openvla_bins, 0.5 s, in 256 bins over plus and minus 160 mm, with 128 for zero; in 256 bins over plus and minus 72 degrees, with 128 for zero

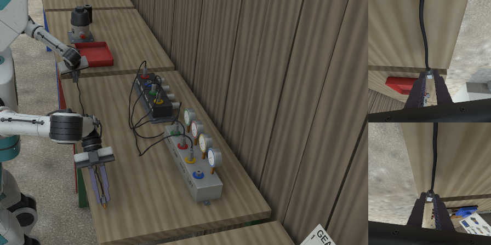R -272 257 1538, 23 96 -13, 97 -21 13, 20. L -530 -233 2216, -19 19 96, -93 29 -24, 20. Base. Camera 1144, 9 -83 -55

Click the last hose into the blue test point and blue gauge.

168 88 122 154 150 112 0 180 88 88 122 141 93 0 128 128 128
